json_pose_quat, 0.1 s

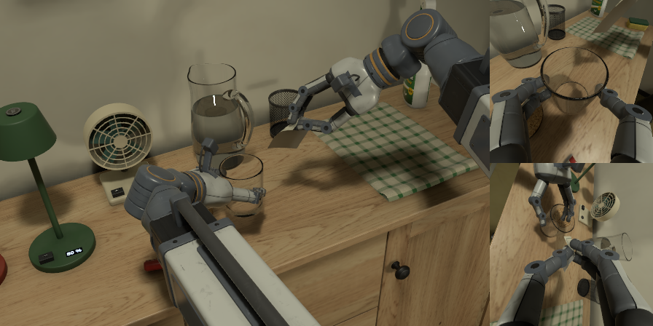R 604 -81 208, 45 64 -63, 73 13 67, 0, tips 0 -5 147, 12 6 148, -12 5 148. L 625 38 95, 48 -70 -54, -82 -57 1, 67, tips 0 45 145, 12 -41 146, -12 -38 146. Camera -73 294 675, 76 -30 -58, -41 -91 -6
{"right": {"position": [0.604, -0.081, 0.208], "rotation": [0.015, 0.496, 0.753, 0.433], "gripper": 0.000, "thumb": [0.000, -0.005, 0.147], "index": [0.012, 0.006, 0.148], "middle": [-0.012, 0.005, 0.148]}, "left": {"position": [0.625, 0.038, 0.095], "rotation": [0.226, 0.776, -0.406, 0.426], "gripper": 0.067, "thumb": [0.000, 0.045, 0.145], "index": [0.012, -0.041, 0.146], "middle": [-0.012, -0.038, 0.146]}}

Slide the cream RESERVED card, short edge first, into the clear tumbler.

{"right": {"position": [0.613, -0.058, 0.236], "rotation": [-0.009, 0.552, 0.740, 0.384], "thumb": [0.000, 0.000, 0.144], "index": [0.012, 0.003, 0.146], "middle": [-0.012, 0.002, 0.146]}, "left": {"position": [0.625, 0.038, 0.096], "gripper": 0.052, "thumb": [0.000, 0.027, 0.143], "index": [0.012, -0.024, 0.144], "middle": [-0.012, -0.026, 0.145]}}
